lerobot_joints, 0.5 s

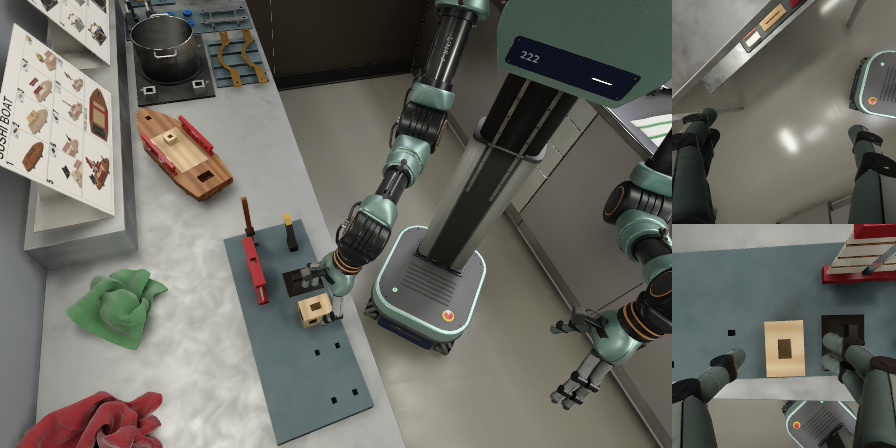R joints 28 -4 68 -17 -81 134, 625 -257 107, 26 -22 -94, -67 -74 -1, 77, tips 0 -48 145, 12 46 147, -12 46 146. L joints 20 3 100 16 -104 10, 557 203 210, 25 -21 -94, -97 -11 -23, 126, tips 0 75 145, 12 -74 147, -12 -74 147. Torso joints 906. Base. Camera 948 -119 926, -53 -20 -83, -45 89 8
{"right_j1.pos": 27.8, "right_j2.pos": -4.1, "right_j3.pos": 68.0, "right_j4.pos": -17.1, "right_j5.pos": -81.0, "right_j6.pos": 134.0, "right_grip.pos": 61, "right_thumb_x.pos": 0.0, "right_thumb_y.pos": -47.6, "right_thumb_z.pos": 145.2, "right_index_x.pos": 11.5, "right_index_y.pos": 46.2, "right_index_z.pos": 146.6, "right_middle_x.pos": -11.5, "right_middle_y.pos": 46.3, "right_middle_z.pos": 146.5, "left_j1.pos": 19.7, "left_j2.pos": 2.9, "left_j3.pos": 99.8, "left_j4.pos": 15.8, "left_j5.pos": -104.0, "left_j6.pos": 10.4, "left_grip.pos": 100, "left_thumb_x.pos": 0.0, "left_thumb_y.pos": 75.1, "left_thumb_z.pos": 145.4, "left_index_x.pos": 11.5, "left_index_y.pos": -74.1, "left_index_z.pos": 146.5, "left_middle_x.pos": -11.5, "left_middle_y.pos": -74.1, "left_middle_z.pos": 146.5, "t1.pos": 905.9, "forward.pos": 0.0, "left.pos": 0.0, "turn_left.pos": 0.0}

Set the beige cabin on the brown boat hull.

{"right_j1.pos": 27.9, "right_j2.pos": -3.8, "right_j3.pos": 67.8, "right_j4.pos": -16.9, "right_j5.pos": -80.9, "right_j6.pos": 133.9, "right_grip.pos": 61, "right_thumb_x.pos": 0.0, "right_thumb_y.pos": -47.9, "right_thumb_z.pos": 145.2, "right_index_x.pos": 11.5, "right_index_y.pos": 46.3, "right_index_z.pos": 146.5, "right_middle_x.pos": -11.5, "right_middle_y.pos": 46.6, "right_middle_z.pos": 146.5, "left_j1.pos": 19.7, "left_j2.pos": 2.9, "left_j3.pos": 99.7, "left_j4.pos": 15.8, "left_j5.pos": -104.0, "left_j6.pos": 10.4, "left_grip.pos": 100, "left_thumb_x.pos": 0.0, "left_thumb_y.pos": 75.2, "left_thumb_z.pos": 145.4, "left_index_x.pos": 11.5, "left_index_y.pos": -74.1, "left_index_z.pos": 146.5, "left_middle_x.pos": -11.5, "left_middle_y.pos": -74.1, "left_middle_z.pos": 146.5, "t1.pos": 905.9, "forward.pos": 0.0, "left.pos": 0.1, "turn_left.pos": 0.0}
